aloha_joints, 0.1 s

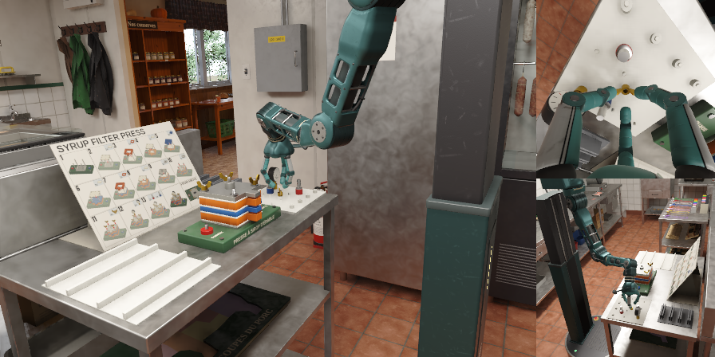R joints 21 17 84 -33 -78 -123, 468 -213 46, 0 0 -100, -21 98 0, 31, tips 0 -24 152, 21 12 152, -21 12 152. Torso joints 831. Base. Camera -231 902 435, 53 -80 -27, -84 -54 -4
[0.368, 0.302, 1.458, -0.581, -1.365, -2.143, 0.21, 0.000, -0.024, 0.152, 0.021, 0.012, 0.152, -0.021, 0.012, 0.152, 0.831, 0.000, 0.000, 0.000]

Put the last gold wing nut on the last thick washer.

[0.366, 0.306, 1.399, -0.598, -1.334, -2.087, 0.21, 0.000, -0.024, 0.152, 0.021, 0.012, 0.152, -0.021, 0.012, 0.152, 0.831, 0.000, 0.000, 0.000]
